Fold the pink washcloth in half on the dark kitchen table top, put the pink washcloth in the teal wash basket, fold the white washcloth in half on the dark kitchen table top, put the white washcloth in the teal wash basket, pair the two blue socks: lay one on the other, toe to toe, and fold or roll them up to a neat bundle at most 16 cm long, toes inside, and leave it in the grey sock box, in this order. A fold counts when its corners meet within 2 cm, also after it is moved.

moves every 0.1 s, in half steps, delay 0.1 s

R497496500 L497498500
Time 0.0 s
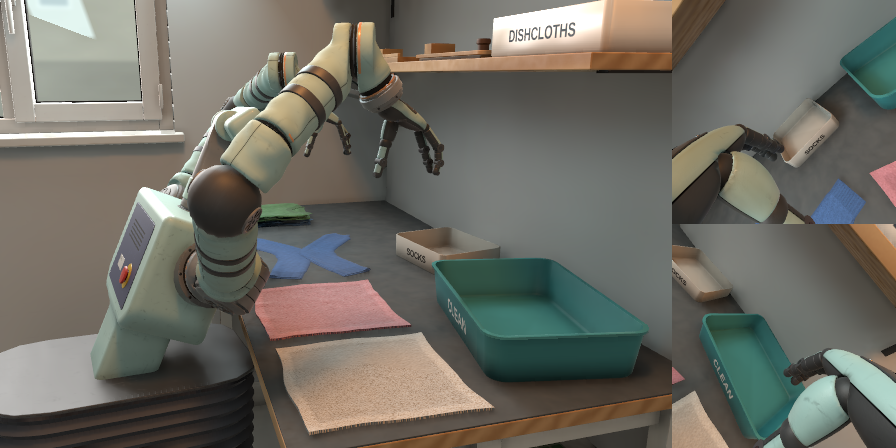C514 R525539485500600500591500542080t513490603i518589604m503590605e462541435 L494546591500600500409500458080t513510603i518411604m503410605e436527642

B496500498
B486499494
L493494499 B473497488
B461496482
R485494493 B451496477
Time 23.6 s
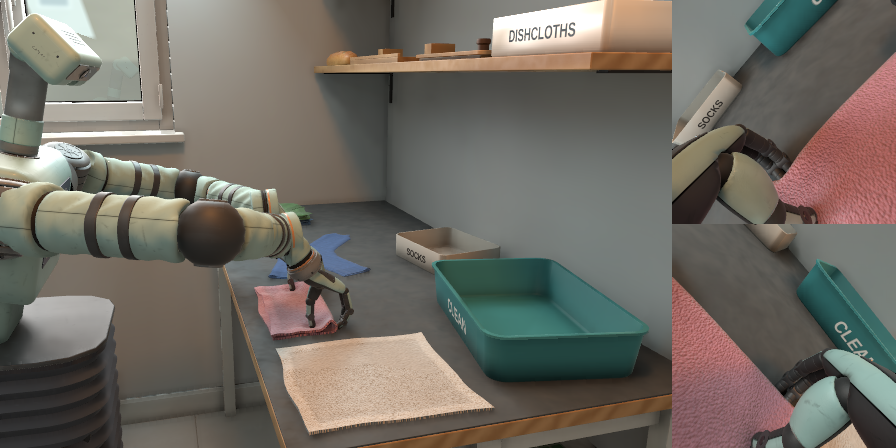C514 R494618520495600499597505523036t512509604i518561605m504554605e456554444 L482618571494600498403494476032t513491604i518447605m504446606e407571618

Ri500495500m500495500 Li500505500m500506500
R498506499i500496500m500495500 Li500506500m500506500
Ri500496500m500494499 Li500506500m500506500
Ri500495500m500494499 Li500506500m500506500
Ri500496500m500495500 Li500506499m500506499
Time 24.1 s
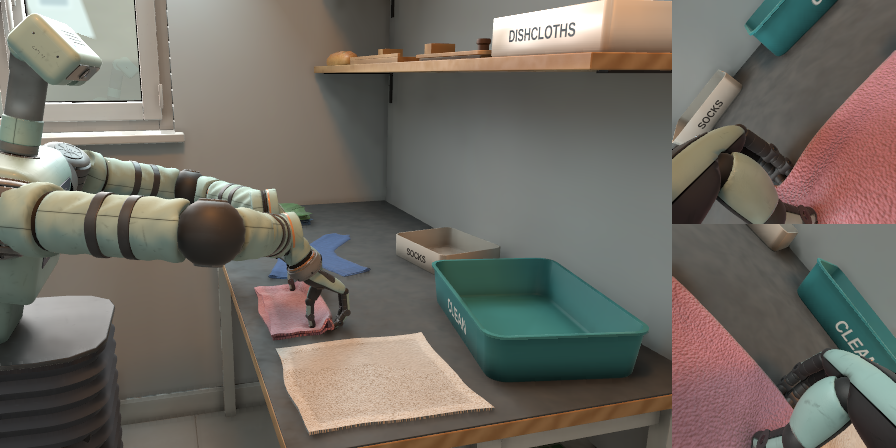C514 R494618520494600499597506523028t512509604i518554605m504546605e456554444 L482618571494600498403494476024t513491604i518455606m504454606e407571618

Ri500496500m500496500 Li500507498m500506499
Ri500495500m500495500 Lm500506499
Rm500495500 Lt500492500i500502500m500501500
Ri500495500m500495500 Lt501479497i499508496m500503497
Ri500495500 Lt502467492i498515492m500507495
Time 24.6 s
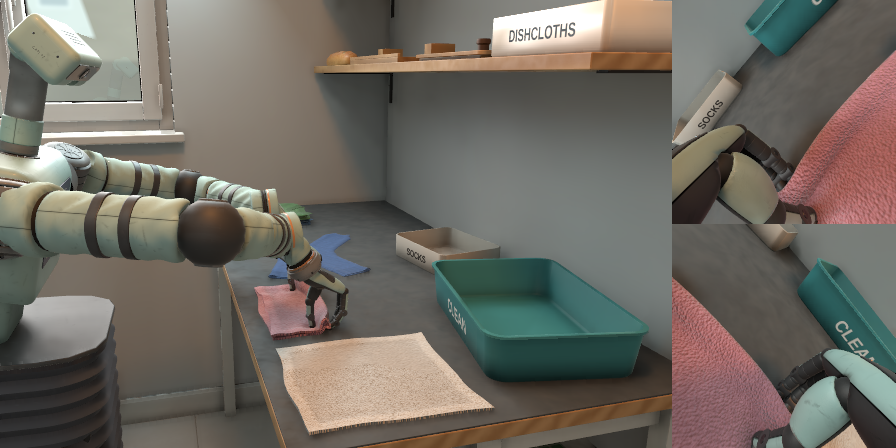C514 R494618520494600499597506523022t512510604i518548605m504540606e456554444 L481618571494600498403494476015t513489604i518462604m504461604e407571618

Ri500495500 Lt503463489i497518490m501509495
Ri500495499 Lt503468489m500509496
Ri500495499 Lt503468489i497516490m501510496
Ri500495499 Lt504466488
Lt504466487
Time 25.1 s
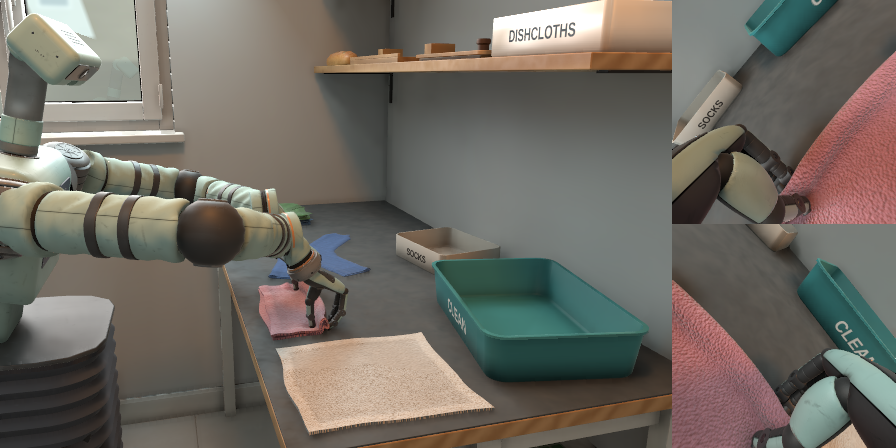C514 R494618520495600499597506523017t512510604i518541605m504538606e456554445 L481618571494600498403494476004t513481604i517465603m504464604e407571618

Rt500505500 Lt504465486
Rt501517498i499494497m500496497
Rt502530494i498487494m501492495
Rt504539488i498482490m501489493
Rm501492495
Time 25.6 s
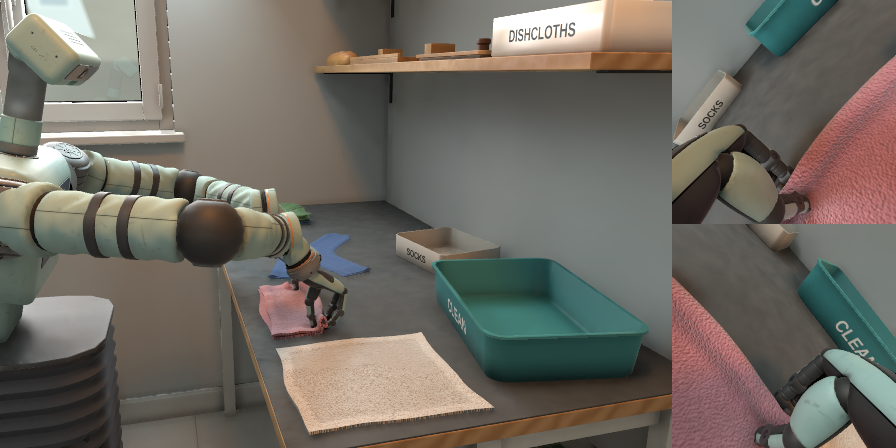C514 R494618520494600499597506524006t512516604i517534603m504535604e456554444 L481618571495600498403494476003t513480604i517465603m503464604e407571618

Rt504535487i498485490
R501506498t504536487i497484490 L500506500
R498506499 L497506500
hold
R498508499t504535487 L497506500
R497508497 L494506500
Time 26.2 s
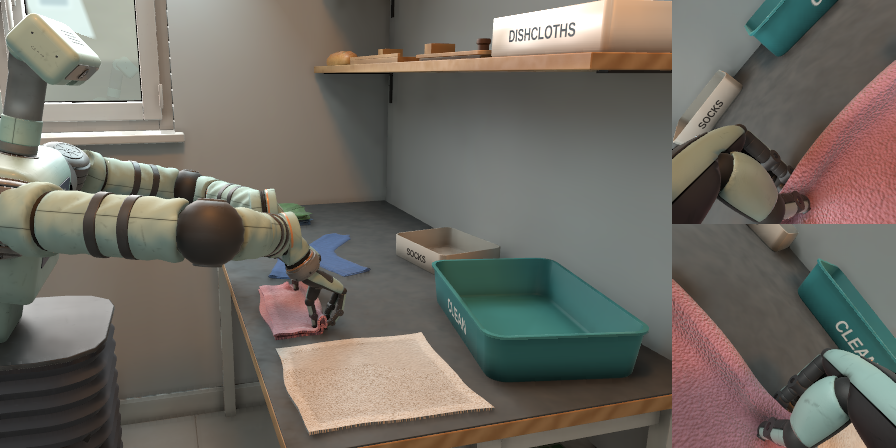C514 R494618520494600499597506524004t512518604i517535603m504536604e456554444 L481618571495600498403494476003t513480604i517464603m503464604e407571618

R497506497 L494506500i497517489
R497508497t504535486 L493506499
R494508498
L493506499
R494508498 L493506499
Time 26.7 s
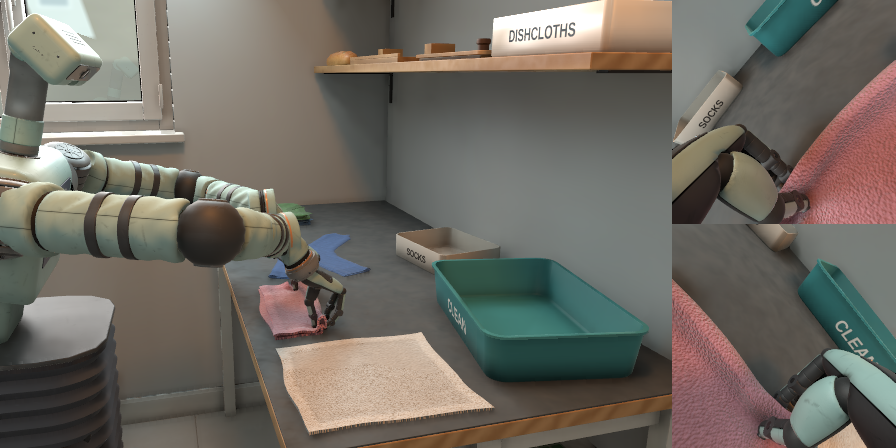C514 R493618520495600499597505523004t512519604i517535603m504536604e456554444 L481618571495600498403495476003t513479604i517464603m503463605e407571619

R493508496 L491506498
R493508496
R491508498 L493506499
L491506498
R493508496
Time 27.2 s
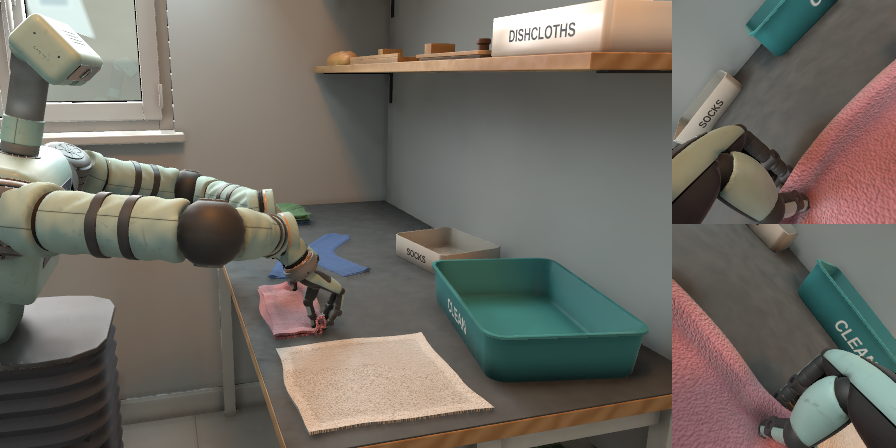C514 R493618520495600499597505523003t512520604i517536603m504537604e456554444 L480618570495600498403495476003t513479604i517464603m503463605e407571619

L493506499
hold
hold
R491496498 L493494499501500498500
R488480495500500497500 L489478498503500497500
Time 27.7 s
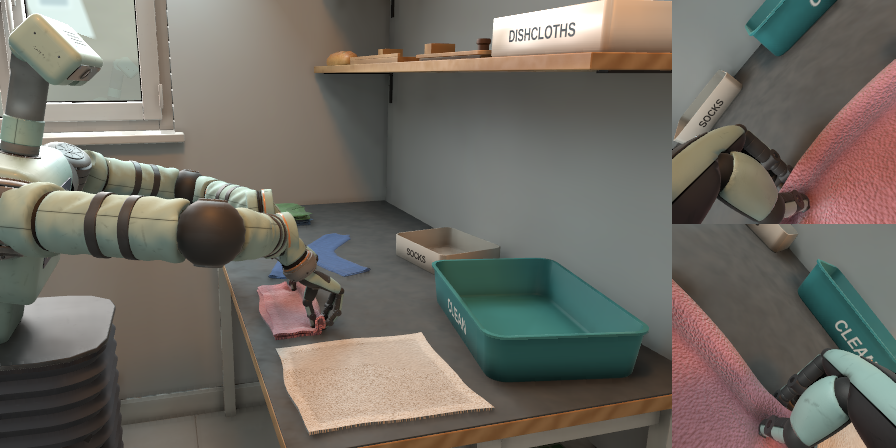C514 R492618519495600499597505523003t512520604i518536603m504537605e456553443 L479618570495600499403495476003t513479604i517464603m503463605e406571620

R485456495501498493500 L487454497502500494500
R484436497502498491500 L484434497501498493500
R485420495 L484420497
R485414495500500497500 L485414495501500498500
R487410497 L487410497501500498500
